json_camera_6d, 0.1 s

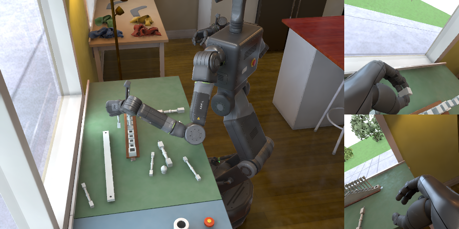R 170 -465 2005, -32 88 -35, -93 -22 30, 24, tips 15 27 124, 24 66 125, 6 66 125, -10 40 66, -22 39 59. L -278 -49 1556, 1 -2 100, 100 -8 -2, 10, tips 15 -34 124, 23 -59 126, 6 -59 125, -10 -43 56, -22 -42 51. Base. Camera 1893, 0 -80 -59
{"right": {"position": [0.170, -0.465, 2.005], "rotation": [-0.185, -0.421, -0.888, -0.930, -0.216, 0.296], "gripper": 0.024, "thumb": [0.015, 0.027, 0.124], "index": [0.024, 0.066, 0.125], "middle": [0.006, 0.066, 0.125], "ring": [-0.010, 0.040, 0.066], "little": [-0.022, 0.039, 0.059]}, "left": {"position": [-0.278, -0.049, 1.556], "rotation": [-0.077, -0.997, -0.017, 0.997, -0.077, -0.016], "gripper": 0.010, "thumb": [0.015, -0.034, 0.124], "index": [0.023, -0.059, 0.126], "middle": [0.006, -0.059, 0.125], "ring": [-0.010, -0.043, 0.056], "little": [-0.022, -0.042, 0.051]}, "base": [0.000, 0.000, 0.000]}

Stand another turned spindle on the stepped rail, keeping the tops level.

{"right": {"position": [0.170, -0.465, 2.005], "rotation": [-0.185, -0.421, -0.888, -0.930, -0.215, 0.296], "gripper": 0.024, "thumb": [0.016, 0.027, 0.124], "index": [0.024, 0.067, 0.125], "middle": [0.006, 0.067, 0.125], "ring": [-0.010, 0.040, 0.066], "little": [-0.021, 0.039, 0.058]}, "left": {"position": [-0.253, -0.038, 1.530], "rotation": [-0.057, -0.977, -0.207, 0.998, -0.055, -0.014], "gripper": 0.000, "thumb": [0.017, -0.055, 0.116], "index": [0.022, -0.047, 0.121], "middle": [0.006, -0.049, 0.120], "ring": [-0.011, -0.042, 0.057], "little": [-0.021, -0.041, 0.052]}, "base": [0.000, 0.000, 0.000]}
